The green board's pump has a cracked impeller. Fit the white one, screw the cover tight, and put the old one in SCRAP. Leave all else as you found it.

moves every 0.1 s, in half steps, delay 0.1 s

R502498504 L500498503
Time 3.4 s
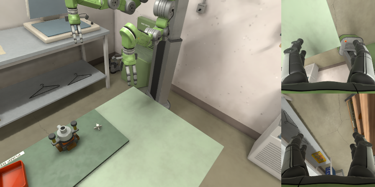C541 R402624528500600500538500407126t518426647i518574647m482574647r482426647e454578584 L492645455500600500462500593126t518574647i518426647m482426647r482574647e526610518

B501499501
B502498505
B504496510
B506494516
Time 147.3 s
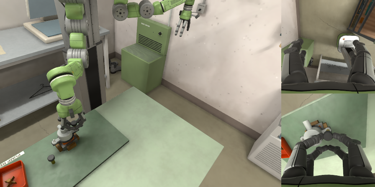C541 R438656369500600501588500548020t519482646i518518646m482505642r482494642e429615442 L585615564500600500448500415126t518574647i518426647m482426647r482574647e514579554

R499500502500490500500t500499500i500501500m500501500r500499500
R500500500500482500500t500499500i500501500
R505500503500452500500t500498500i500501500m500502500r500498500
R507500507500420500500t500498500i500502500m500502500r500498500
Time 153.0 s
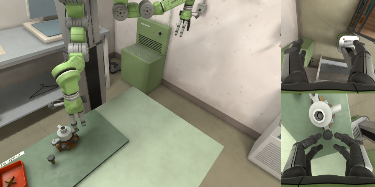C541 R439656376500600500437500578032t519476647i518524647m482524646r482476646e428609451 L585615564500600500448500415126t518574647i518426647m482426647r482574647e514579554

R483500510500376500500
R479500505500378500500
R480500501500386500500
R483500500500402500500
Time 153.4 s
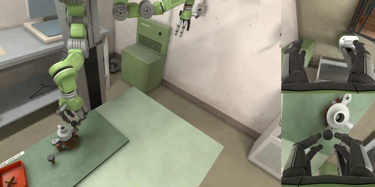C541 R436656378500600500400500501032t519476647i518524647m482524646r482476646e427605453 L585615564500600500448500415126t518574647i518426647m482426647r482574647e514579554

R490500500500440500500
R494500498500476500500
R498498499
hold
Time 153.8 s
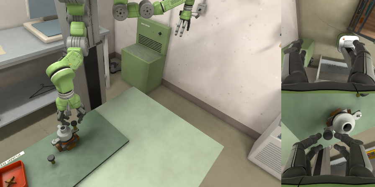C541 R434656377500600500406500465032t519476647i518524647m482524646r482476646e427604453 L585615564500600500448500415126t518574647i518426647m482426647r482574647e514579554

Rt500503500i500497500m500498500r500502500
R499500502498504499500t500509500i500492500m500492500r500507500
Rt500503500i500498500m500498500r500502500
R499500502500506500500t500505498i500493498m500493498r500507498
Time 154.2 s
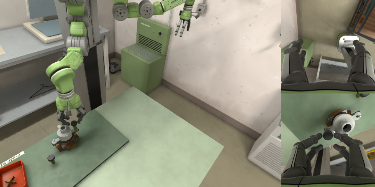C541 R434656377500600500406500466024t519481647i518520647m482520646r482480646e427604454 L585615564500600500448500415126t518574647i518426647m482426647r482574647e514579554

R499500502500512500500t500509496i500486494m500487495r500513495
R504500501500538500500t500515494i500479491m500481492r500520492
R509500501500570500500r500515494
R514498500500598500500t500515495i500479492m500491497r500509497
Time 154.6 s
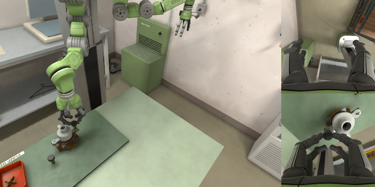C541 R435656378500600500401500484021t519482646i518518646m482506641r482494641e427605453 L585615564500600500448500415126t518574647i518426647m482426647r482574647e514579554

R517498497500614500500
R515498493500622500500
R513498489500624500500t500514494i500478491
R511498488498624499500
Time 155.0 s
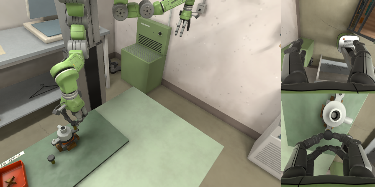C541 R439656377500600500421500561020t519482646i518518646m482506642r482494642e428609451 L585615564500600500448500415126t518574647i518426647m482426647r482574647e514579554

R509498484498624499500
R503500482500624500500
R500498483500624500500
R496498482500624500500
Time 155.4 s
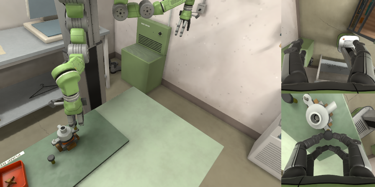C541 R440656373500600500498500600020t519482646i518518646m482506642r482494642e429612447 L585615564500600500448500415126t518574647i518426647m482426647r482574647e514579554

R493500483500624500500
R489498485500622500500
R486498488500612500500
R489498495500572500500
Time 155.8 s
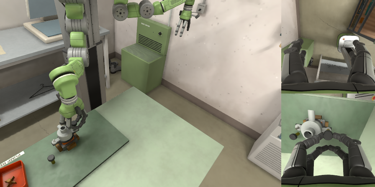C541 R439656370500600500575500566020t519482646i518518646m482506642r482494642e429615443 L585615564500600500448500415126t518574647i518426647m482426647r482574647e514579554

R496498499500528500500
hold
hold
R499498502500498500500t500511496i500484494m500495498r500505498
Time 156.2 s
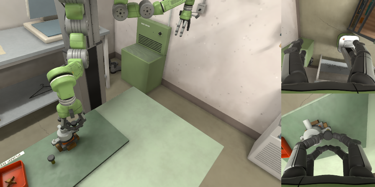C541 R438656369500600500588500548020t519482646i518518646m482506642r482494642e429615443 L585615564500600500448500415126t518574647i518426647m482426647r482574647e514579554

R499498502500494500500t500504498i500494498m500498499r500502499
R499498502500490500500t500499500i500501500m500501500r500499500
R500500503500482500500t500499500i500501500m500501500r500499500
R504500505500454500500t500498500i500501500m500502500r500498500
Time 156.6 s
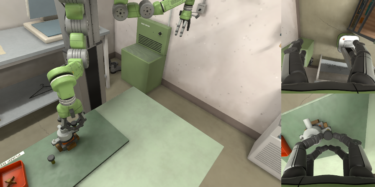C541 R438656369500600500584500554024t519480646i518520646m482507642r482493642e429615443 L585615564500600500448500415126t518574647i518426647m482426647r482574647e514579554

R507500510500420500500t500498500i500502500m500502500r500498500
R510500514500396500500t500496500i500504500m500507501r500493501
R507498517500382500500t500497500i500504500m500511503r500489503
R503498520501376498500i500502500m500512503r500488503
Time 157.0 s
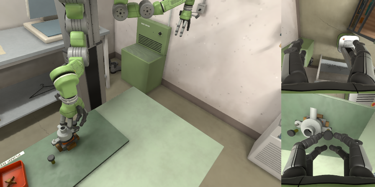C541 R440656372500600500531500595031t519477646i518523646m482513643r482486643e429613445 L585615564500600500448500415126t518574647i518426647m482426647r482574647e514579554

R498500520500376500500m500509503r500491503
R493500520500376500500m500506502r500494502
R492500519500376500500
R487498515501376498500
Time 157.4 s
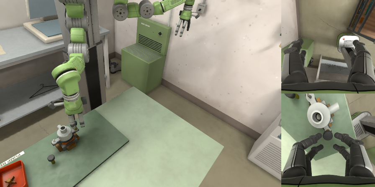C541 R440656376500600500445500584032t519476646i518524646m482523646r482477646e428610450 L585615564500600500448500415126t518574647i518426647m482426647r482574647e514579554

R484500513500378500500m500501500
R481500509500376500500
R481500506500378500500
R480498503500386500500
